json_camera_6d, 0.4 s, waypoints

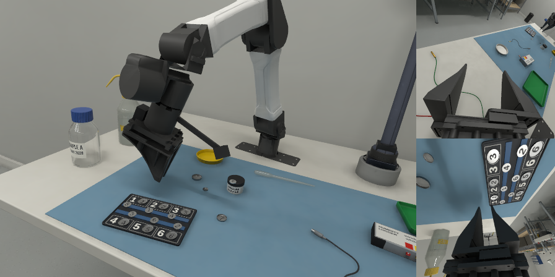R -96 72 522, -43 82 37, -20 31 -93, 22. L 632 195 262, -92 39 -7, -30 -55 78, 75. Camera 332, 8 -92 -37
{"right": {"position": [-0.096, 0.072, 0.522], "rotation": [0.880, 0.475, -0.025, -0.196, 0.314, -0.929], "gripper": 0.022}, "left": {"position": [0.632, 0.195, 0.262], "rotation": [-0.267, -0.740, -0.617, -0.297, -0.546, 0.784], "gripper": 0.075}}

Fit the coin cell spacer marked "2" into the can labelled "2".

{"right": {"position": [-0.052, 0.116, 0.447], "rotation": [0.816, 0.435, 0.380, 0.207, 0.393, -0.896], "gripper": 0.022}, "left": {"position": [0.633, 0.195, 0.262], "rotation": [-0.267, -0.740, -0.617, -0.297, -0.546, 0.784], "gripper": 0.075}}
